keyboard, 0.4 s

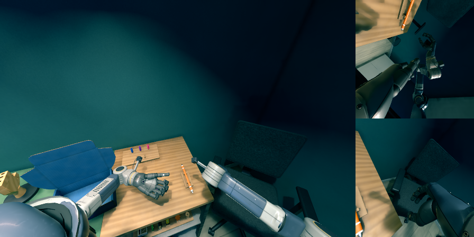R 198 619 347, 0 100 0, 68 0 74, 29, tips 15 25 124, 24 69 126, 6 69 125, -10 40 66, -22 39 60. L -75 488 278, 60 -74 -30, -74 -66 16, 0, tips 66 -95 80, 23 -80 105, 4 -84 111, -13 -78 106, -32 -69 91. Base. Head 18 33. Camera 1505, 0 55 84, 100 0 0

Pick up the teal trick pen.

L> little 0 1 0 B -9 5 7.4
